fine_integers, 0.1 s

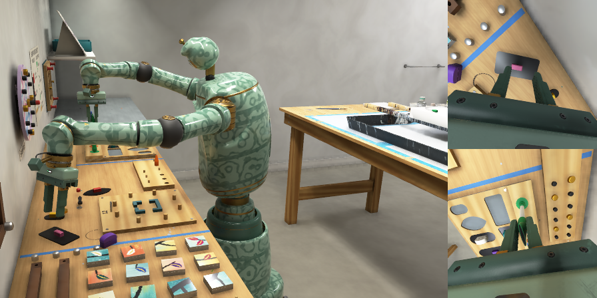R 602 -84 164, 1 0 -100, 98 19 1, 16. L 599 608 75, 13 16 -98, 76 -65 -1, 40. Base. Camera 303 1677 557, -14 -95 -28, -99 14 3
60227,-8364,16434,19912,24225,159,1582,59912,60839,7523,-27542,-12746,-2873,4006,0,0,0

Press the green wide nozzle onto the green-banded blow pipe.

60241,-8371,15585,19932,24266,68,36,60020,60829,7553,-27539,-12746,-2867,4006,-7,13,4
